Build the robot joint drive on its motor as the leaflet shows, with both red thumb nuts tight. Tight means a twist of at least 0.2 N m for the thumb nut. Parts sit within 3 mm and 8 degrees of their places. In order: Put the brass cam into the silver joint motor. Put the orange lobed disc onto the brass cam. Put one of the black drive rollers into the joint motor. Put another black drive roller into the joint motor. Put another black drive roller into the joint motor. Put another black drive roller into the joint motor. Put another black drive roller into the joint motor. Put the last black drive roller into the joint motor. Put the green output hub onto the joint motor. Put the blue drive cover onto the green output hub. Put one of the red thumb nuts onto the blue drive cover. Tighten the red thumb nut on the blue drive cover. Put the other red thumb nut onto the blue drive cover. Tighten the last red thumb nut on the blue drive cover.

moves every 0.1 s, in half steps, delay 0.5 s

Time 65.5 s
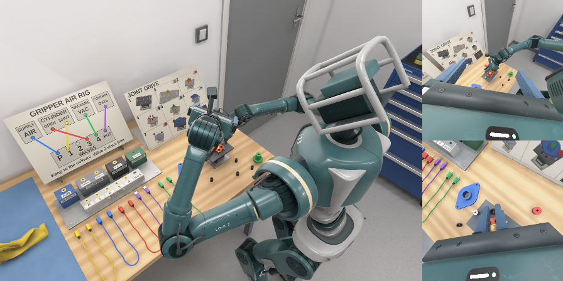C545 R503726474435576500500500600013e609690500 L508634413516543589594521473110e481677334

R503518500
R500522500
R500520500
R500516500
R500510500
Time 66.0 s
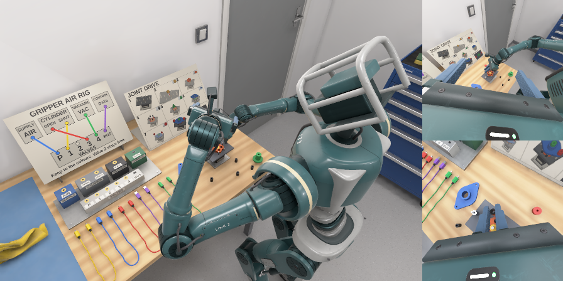C545 R503727474435576500500500600013e609691500 L508634413516543589594521473110e481677334

hold
hold
R500500500500500500510
R500500500500500500506
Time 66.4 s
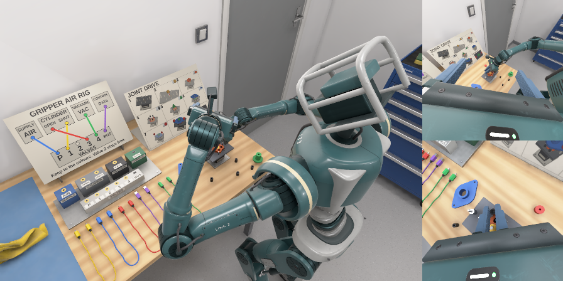C545 R503731474435576500500500600013e610693499 L508634413516543589594521473110e481677334

R500500500
hold
hold
R500500500
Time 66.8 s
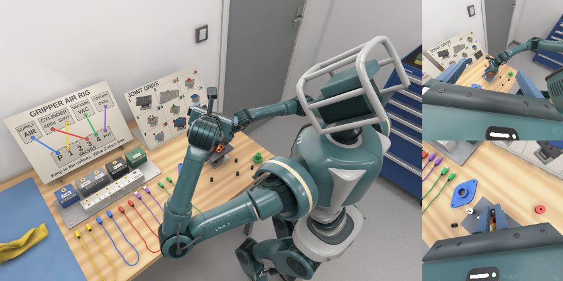C545 R503732475435576500500500600013e610693499 L508634413516543589594521473110e481677334

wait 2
R502480499
R501460492
R502454462500500494500
R504462431501500492511e462476490
R507480413501500492500
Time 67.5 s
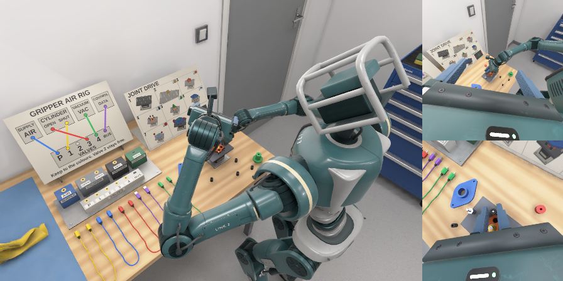C545 R503732474435576500500500600019e610694499 L508634413516543589594521473110e481677334

R509500406501500489500
R508528411499500490500
R506552421501500492500
R507568431501498492500
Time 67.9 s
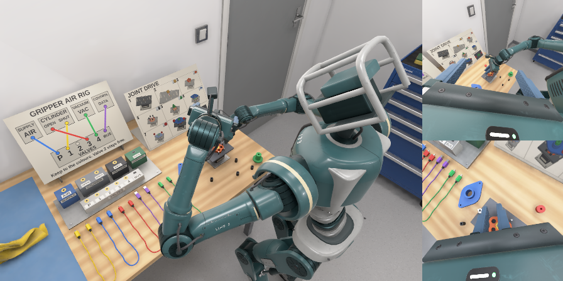C545 R504724469437577500500500600019e608691499 L508634413516543589594521473110e481677334

R506572442500498494500
R506564464500500497500
R503548482
R500524494
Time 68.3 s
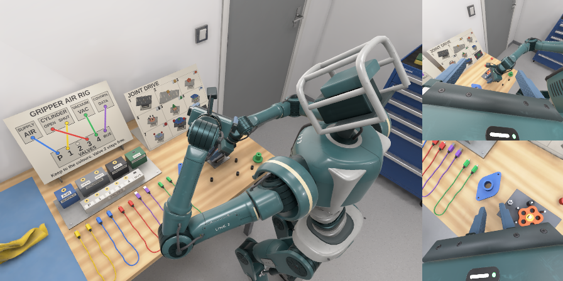C545 R505725451441581500500500600030e598690493 L508634413516543589594521473110e481677334

hold
R500500500
hold
R500502500
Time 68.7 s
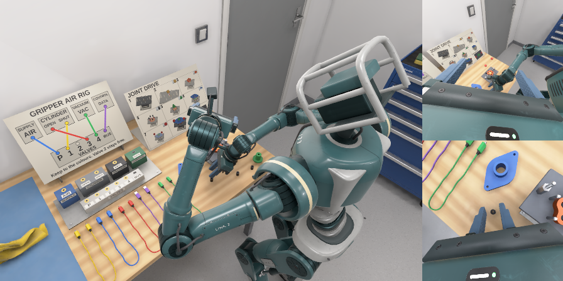C545 R506742439445584500500500600030e594698486 L508634413516543589594521473110e481677334

R500512500
R499524498
R499526498
R500520500
R500512500
hold
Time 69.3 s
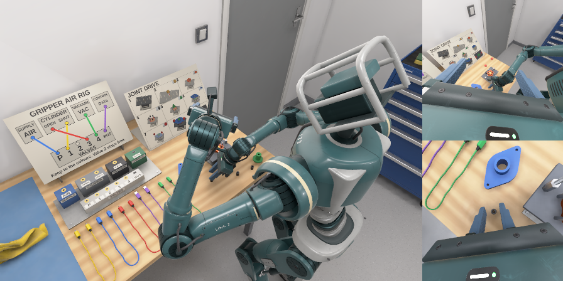C545 R506744438445584500500500600030e594699485 L508634413516543589594521473110e481677334

hold
R500500500500500500470
hold
hold
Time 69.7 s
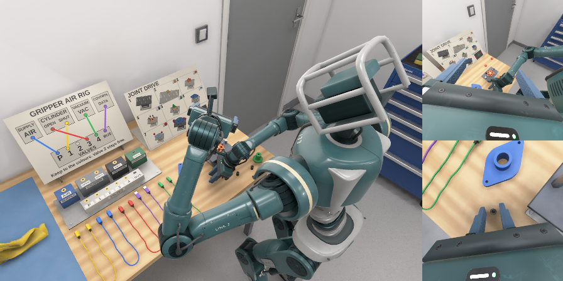C545 R505749438445584500500500600030e595701484 L508634413516543589594521473110e481677334

hold
hold
hold
hold
hold
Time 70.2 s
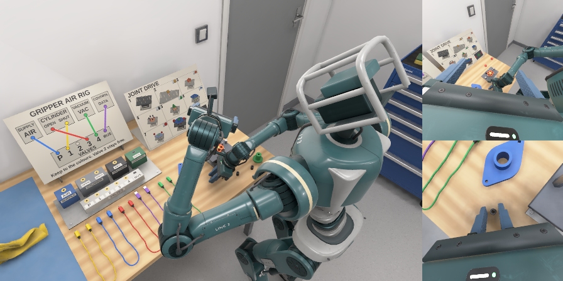C545 R505749438445584500500500600025e595702484 L508634413516543589594521473110e481677334

R501480504
R502456511
R501436526500502500500
R503422540
R503424556499504498500
R503434566499504498500
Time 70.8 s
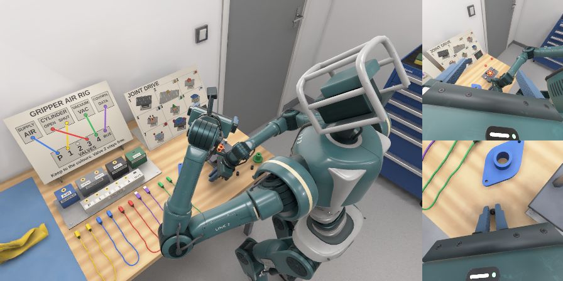C545 R505749438445584500500500600013e595702484 L508634413516543589594521473110e481677334

R504452578500504500500
R506468590500506500500
R507482597500506500500
R507492597500506500500
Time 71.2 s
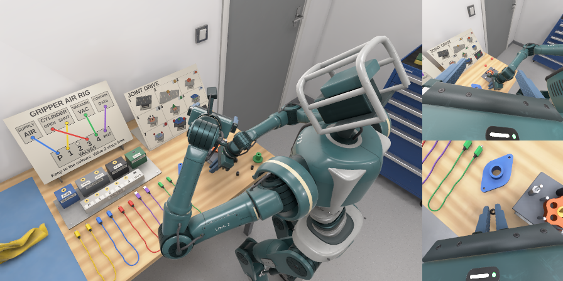C545 R506738442445584501501500600013e596696488 L508634413516543589594521473110e481677334

R506498584500506500500
R506502569
R503510540502502499500e516496510
R500514513e503498503
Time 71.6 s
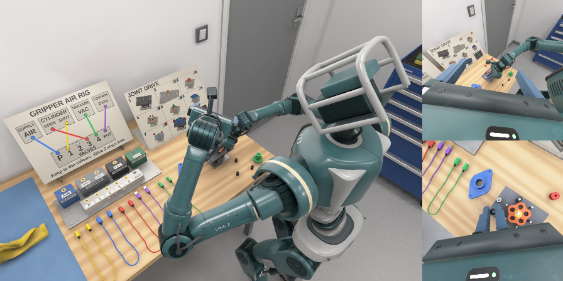C545 R508725460445584502505500600013e602689496 L508634413516543589594521473110e481677334

R500510500
hold
hold
R502510499
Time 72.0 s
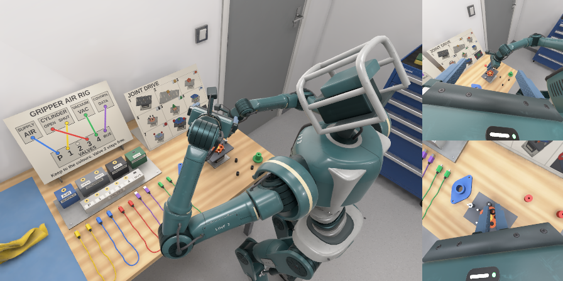C545 R510724479446584504508500600013e610687501 L508634413516543589594521473110e481677334

R500518497
R500522500
R500520500
R502526499500500500500
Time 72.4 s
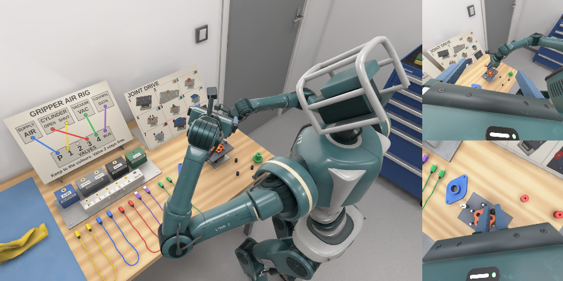C545 R510726480446584505509500600013e610687502 L508634413516543589594521473110e481677334

R500522500
R500512500
hold
hold
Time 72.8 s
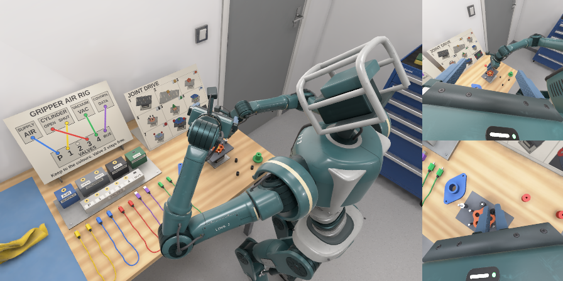C545 R510729480446584505509500600013e610688501 L508634413516543589594521473110e481677334

R500502500500500500510
R500502500500500500506
hold
hold
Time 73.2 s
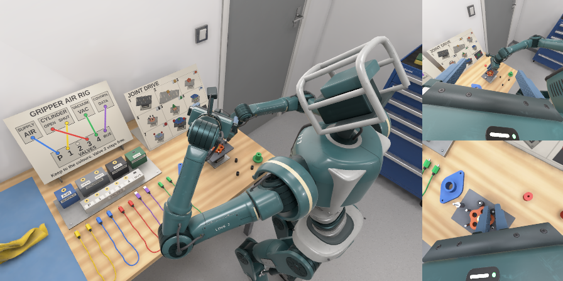C545 R510732480446584505509500600013e611690501 L508634413516543589594521473110e481677334

hold
hold
R500480497
R507462489500498500500
R530468464500492500500
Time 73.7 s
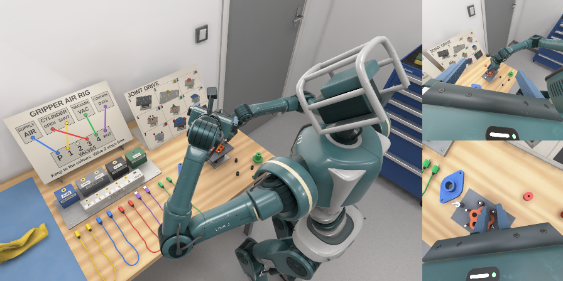C545 R510733480446584505509500600019e611690501 L508634413516543589594521473110e481677334

R552486437499486498511
R560496425499482498500
R563506423500482500500
R560526425500484500500
R555544432499484498500
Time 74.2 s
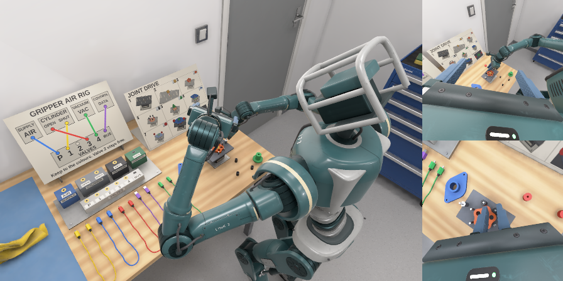C545 R511728478445584504507500600019e611689501 L508634413516543589594521473110e481677334

R552554437499484498500e522528495
R548556443498486501500
R533550459498490501500
R517540477
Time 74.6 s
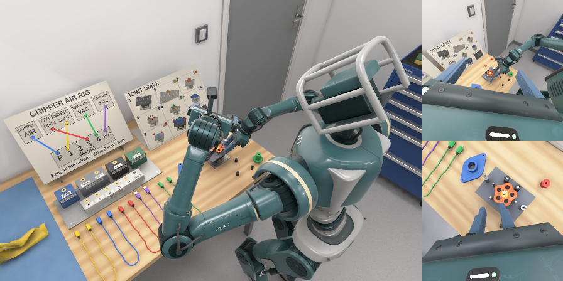C545 R524728462445584498495499600030e616690503 L508634413516543589594521473110e481677334

R506522492
R502508499
hold
R500500500
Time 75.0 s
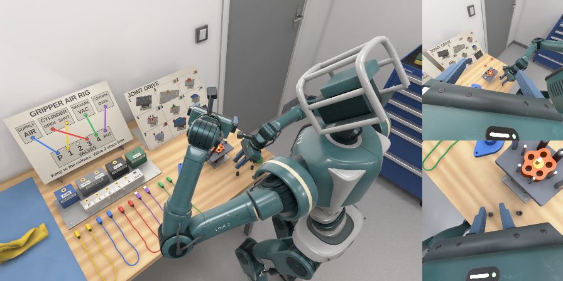C545 R534739449446584491484500599030e621697501 L508634413516543589594521473110e481677334

R500502500
R499512498
R497522497
R499524498
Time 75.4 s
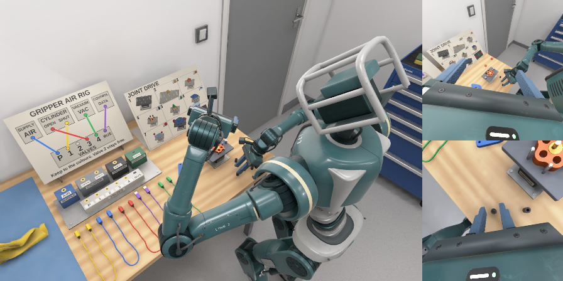C545 R535744447446584491483500599030e623700500 L508634413516543589594521473110e481677334

R500520500500498500500
R500512500
hold
hold
R500500500500500500470
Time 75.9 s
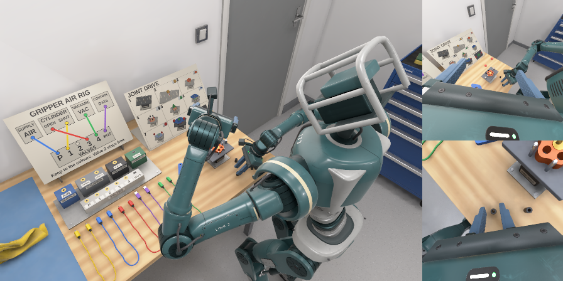C545 R535745447446584491483500599030e623702499 L508634413516543589594521473110e481677334

hold
hold
hold
hold
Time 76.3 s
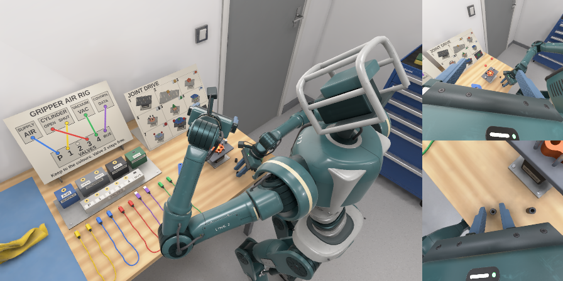C545 R535749447446584490482500598030e623703499 L508634413516543589594521473110e481677334

hold
hold
hold
R492478507500502500500
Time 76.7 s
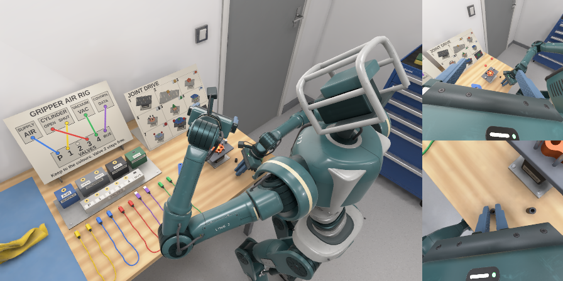C545 R535749447446584490482500598013e623703499 L508634413516543589594521473110e481677334

R480454514500504500500
R461438525500508500500
R443430538500514500500e457456508
R436424545502516499500
R435426548502514499500
R438446545500514500500
